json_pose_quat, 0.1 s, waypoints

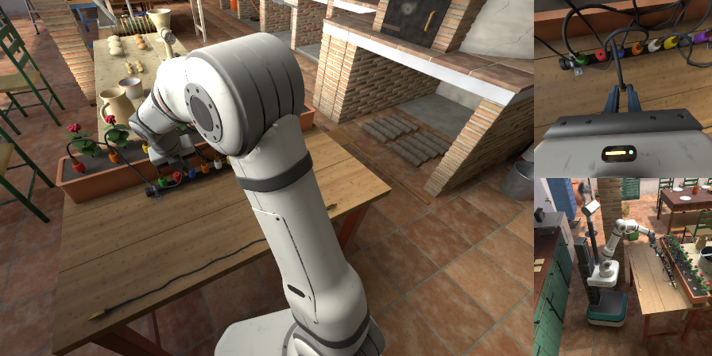R 583 249 948, 34 -10 -94, 13 -98 15, 13. Base. Camera 2 131 1446, 68 -16 -71, -23 -97 0
{"arm": {"position": [0.583, 0.249, 0.948], "rotation": [0.064, 0.981, 0.078, 0.167], "gripper": 0.013}, "base": [0.000, 0.000, 0.000]}

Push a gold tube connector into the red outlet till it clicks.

{"arm": {"position": [0.605, 0.278, 0.940], "rotation": [0.030, 0.967, 0.008, 0.252], "gripper": 0.000}, "base": [0.000, 0.000, -0.001]}
